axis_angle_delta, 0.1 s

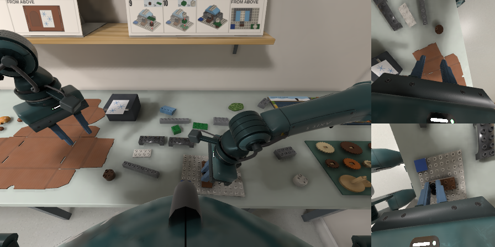R 297 -59 49, 2 29 -96, 100 -8 0, 14. L 359 291 156, 0 0 -100, -79 62 0, 38. Base. Head 0 46. Camera 110 0 454, 70 0 -72, 0 -100 0

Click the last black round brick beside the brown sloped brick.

right position: 0.0 0.1 -0.1; rotation: -0.56 -0.81 -0.19 0.1; gripper: 0.0
left position: 0.0 0.0 0.0
base: 0.0 0.0 0.0
